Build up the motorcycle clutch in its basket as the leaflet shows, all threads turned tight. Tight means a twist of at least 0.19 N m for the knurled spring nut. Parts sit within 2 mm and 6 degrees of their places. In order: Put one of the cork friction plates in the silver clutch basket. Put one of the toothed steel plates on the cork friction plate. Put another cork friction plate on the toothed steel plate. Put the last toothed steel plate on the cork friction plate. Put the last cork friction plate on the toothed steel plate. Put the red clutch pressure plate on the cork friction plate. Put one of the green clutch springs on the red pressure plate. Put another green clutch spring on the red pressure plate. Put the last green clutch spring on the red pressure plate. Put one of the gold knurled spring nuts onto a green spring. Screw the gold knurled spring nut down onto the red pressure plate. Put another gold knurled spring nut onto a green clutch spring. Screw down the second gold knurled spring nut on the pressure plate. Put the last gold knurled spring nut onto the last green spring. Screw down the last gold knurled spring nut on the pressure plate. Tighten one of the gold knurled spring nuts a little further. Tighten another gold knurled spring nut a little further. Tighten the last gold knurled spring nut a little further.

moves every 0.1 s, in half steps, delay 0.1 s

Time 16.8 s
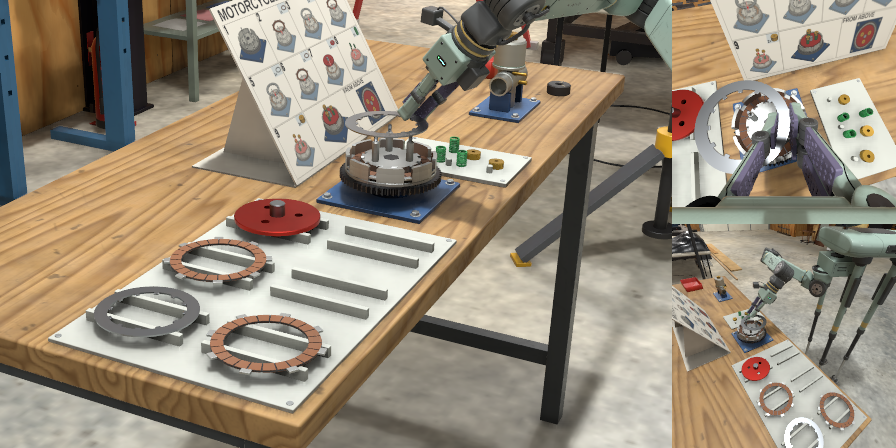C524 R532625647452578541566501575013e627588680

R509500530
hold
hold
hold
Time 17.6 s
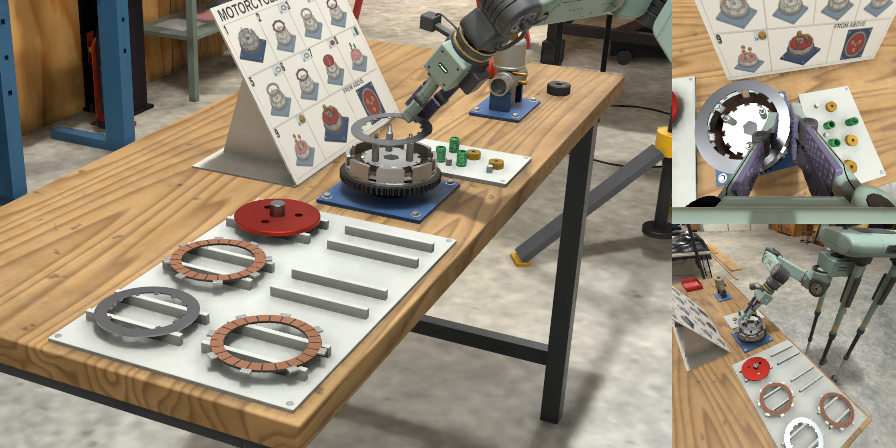C524 R533629652456577546562489578013e631588681

R496528494514498489500
R500522498
R502516502
R502514500498500500510
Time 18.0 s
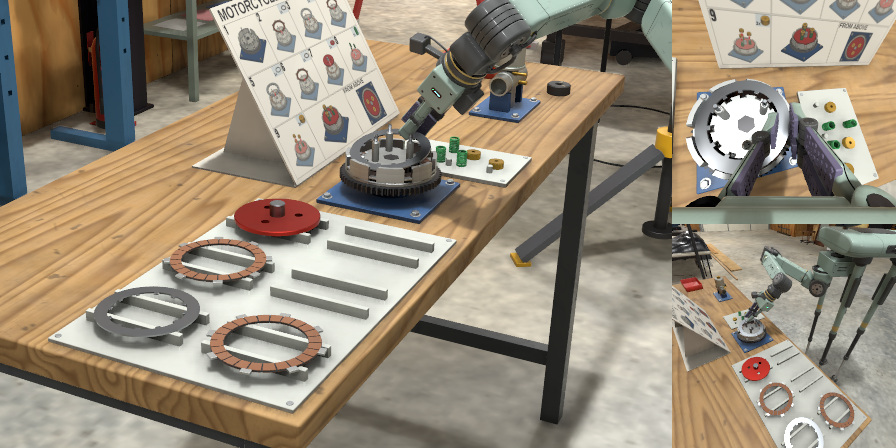C524 R533634651460575552560478577013e625585679

R500508500500500500506
R500504500500500500500
hold
hold
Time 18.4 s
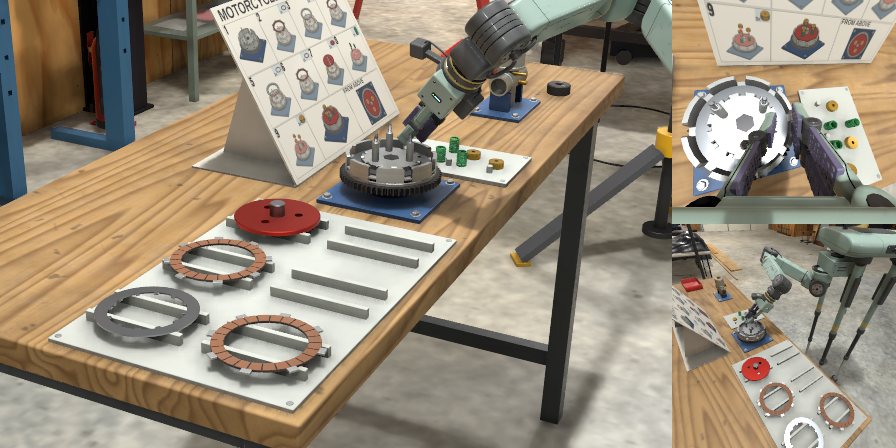C524 R533636652460575552560478577019e625586679

hold
R498476498
R494452494500500500508
R479438475498500502500
R462444455496500504500
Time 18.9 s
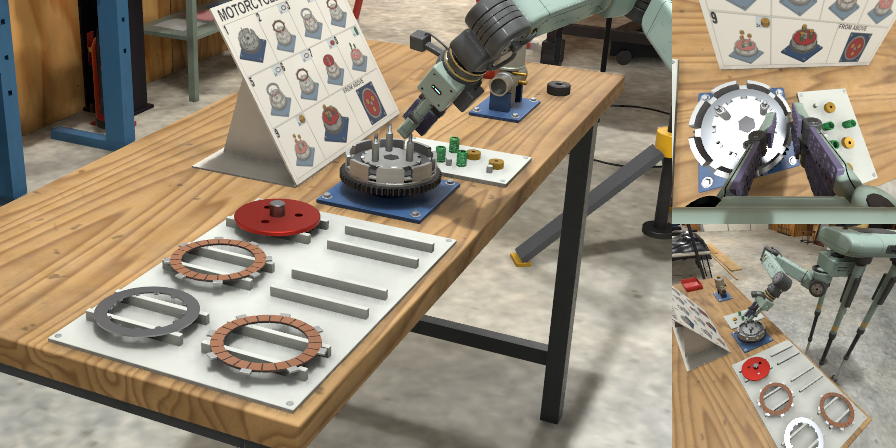C524 R532631651460575552560478577020e625584679

R442464432496500504500e419482471
R435486420496502506500
R429498413496502506500
R429500413496502506500
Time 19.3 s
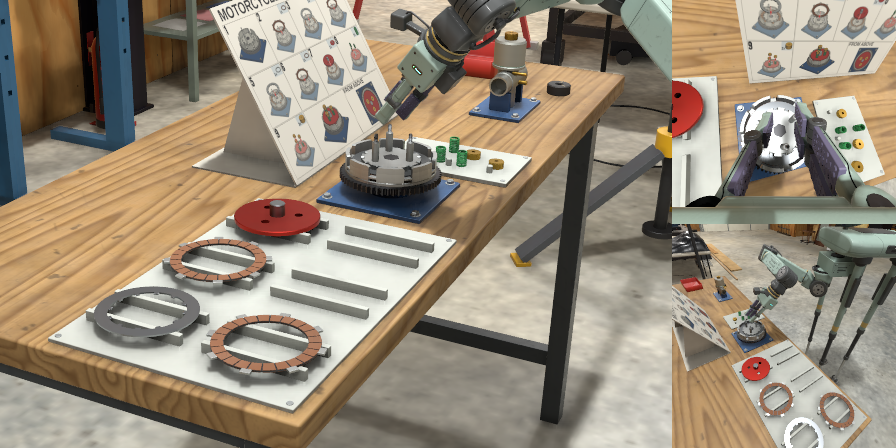C524 R522624639458576550561482578027e610580673

R431500415496500506500
R431500415494500508500
R431500415494500508500
R431500413494500506500
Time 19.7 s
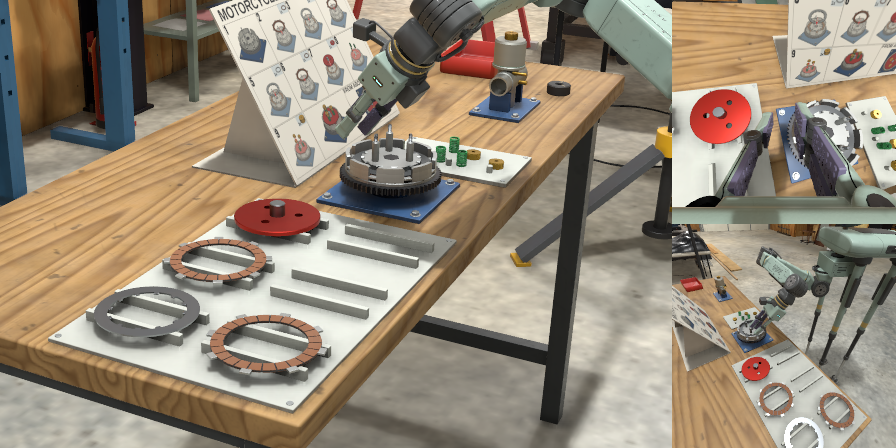C524 R507623621456576548562487577027e591578662

R431500415496500506500
R429500413496500508500
R429502413496500508500
R431508415494500506500
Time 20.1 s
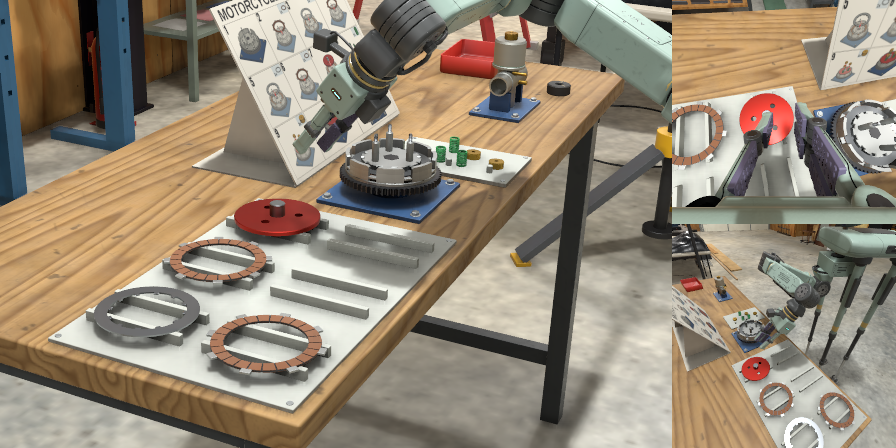C524 R493623603453576546563492577027e576579648

R435526422494500506500
R439546428494500508500
R454568446
R471580465498500504500
